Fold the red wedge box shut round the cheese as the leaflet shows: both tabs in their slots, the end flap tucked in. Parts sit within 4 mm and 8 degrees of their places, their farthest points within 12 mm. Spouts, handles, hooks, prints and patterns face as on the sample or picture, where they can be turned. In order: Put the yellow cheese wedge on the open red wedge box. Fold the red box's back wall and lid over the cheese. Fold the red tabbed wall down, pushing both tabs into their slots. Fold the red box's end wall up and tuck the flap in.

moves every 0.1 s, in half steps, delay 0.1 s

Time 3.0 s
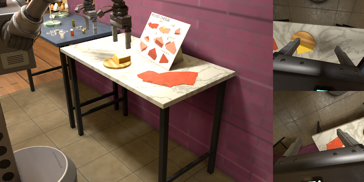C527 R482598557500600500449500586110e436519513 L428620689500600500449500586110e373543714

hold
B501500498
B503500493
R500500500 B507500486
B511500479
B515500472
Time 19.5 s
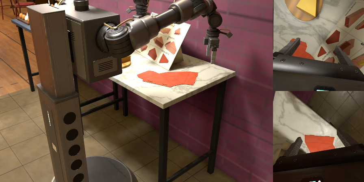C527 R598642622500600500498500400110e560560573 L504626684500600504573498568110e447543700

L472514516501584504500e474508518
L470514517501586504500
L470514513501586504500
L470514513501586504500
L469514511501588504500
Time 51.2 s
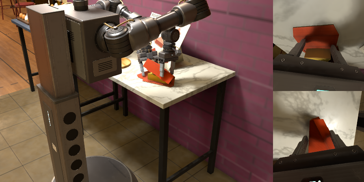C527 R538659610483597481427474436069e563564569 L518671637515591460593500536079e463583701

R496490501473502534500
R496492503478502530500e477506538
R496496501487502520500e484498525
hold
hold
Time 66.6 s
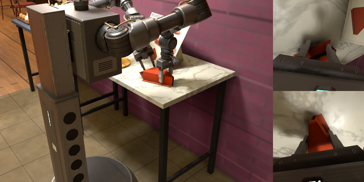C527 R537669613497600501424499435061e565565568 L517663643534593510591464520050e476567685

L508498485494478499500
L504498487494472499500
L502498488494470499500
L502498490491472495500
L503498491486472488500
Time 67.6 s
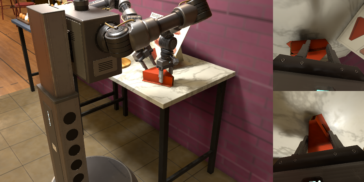C527 R537669613497600502425499434061e565565568 L519661639550587503568459561050e472572691

L503500495
hold
hold
hold
hold
L502500498
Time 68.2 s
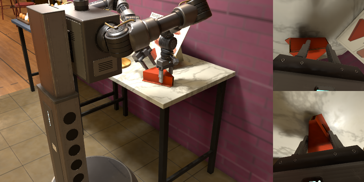C527 R537669613497600502425499434061e565565568 L519661639552585500565460564050e471574693

hold
hold
hold
L503500495
hold
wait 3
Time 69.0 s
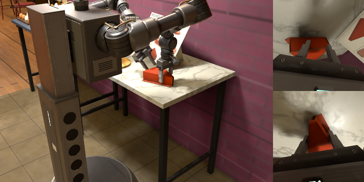C527 R537669613497600502425499434061e565565568 L520661639553585500565460564050e471574693

hold
L498500502
L495500507
L492502511
L490500514
L485496519
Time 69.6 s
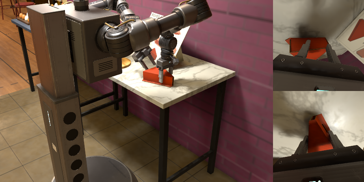C527 R537669613497600502425499434061e565565568 L518661640553585500565460564050e469575695

L479490523
L478488526e475484520
L481488523
L488492514
hold
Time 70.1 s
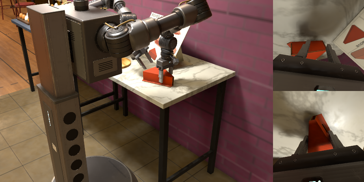C527 R537669613497600502425499434061e565565568 L514658645553585500565459564050e464572699

hold
L500500500
hold
hold
hold
L500502502
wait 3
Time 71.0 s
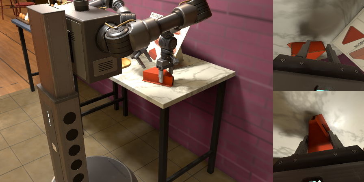C527 R537669613497600502425499434061e565565568 L514658645553585500565460564050e463572700

R502502500502500498524 L495492505
L491482509
L486468516
L483460521
L479454523
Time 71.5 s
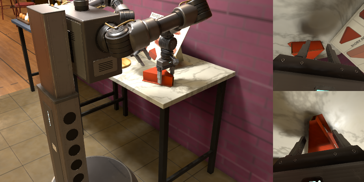C527 R537669613498600502425500434085e565565568 L511652649553585500565460564050e459568702

R500496500 L477454524
R500486500 L479456523
R500472500 L481458523
R500456498 L485464519
R503440495 L488472514
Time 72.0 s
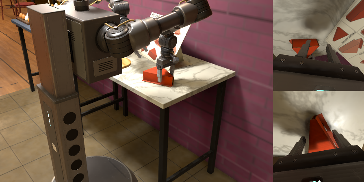C527 R537664613498600502425500434085e564562566 L507643654553585500565460564050e449559706

R512428486 L493484507
R521422477
R524430472 L500500500
R520448475e500456460
R512472484
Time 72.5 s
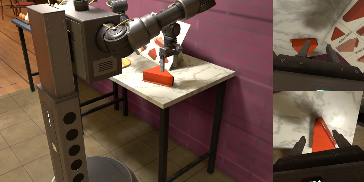C527 R542647607498600503425501434085e565550556 L506641655552585500565460564050e447558707

R505490495
R500498500
hold
hold
hold
hold
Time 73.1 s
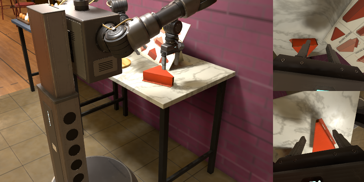C527 R542646607498600502425500434085e565548555 L506641655553585500565460564050e447558707

R498498498
hold
hold
hold
hold
hold
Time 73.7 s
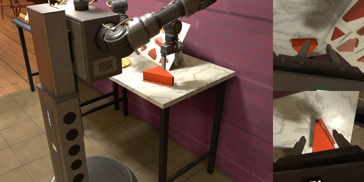C527 R542646607498600502425500434085e564548555 L506641655553585500565460564050e447558707

hold
hold
hold
hold
hold
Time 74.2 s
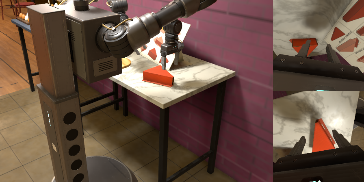C527 R542646607498600502425500434085e564548555 L506641655553585500565460564050e447558707

done
